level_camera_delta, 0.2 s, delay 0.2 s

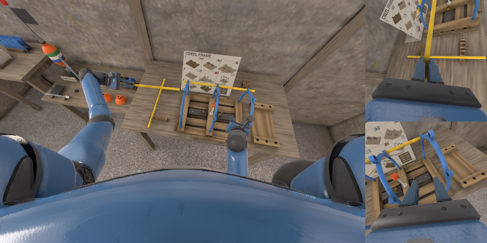R 302 622 315, 39 57 72, 88 0 -47, 40. L -323 613 575, 75 59 29, -11 55 -83, 13. Base. Head 0 63. Camera 874, 0 89 45, 100 0 0

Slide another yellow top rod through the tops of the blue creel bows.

R500500499500500500500 L501494502503504499487 B500500500 E499500
